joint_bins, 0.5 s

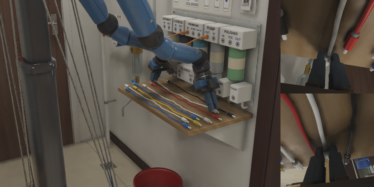R joints -13 25 47 -30 -81 111, 543 -219 27, 0 -50 -87, 100 -1 0, 13. L joints -8 24 49 -30 -78 105, 549 262 26, 1 50 -87, -100 1 0, 13. Torso joints 805. Base. Camera -399 -1253 590, 46 82 -34, 87 -50 -2

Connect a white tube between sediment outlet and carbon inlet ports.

131 83 212 129 95 106 0 116 88 204 131 91 120 0 128 128 128 128
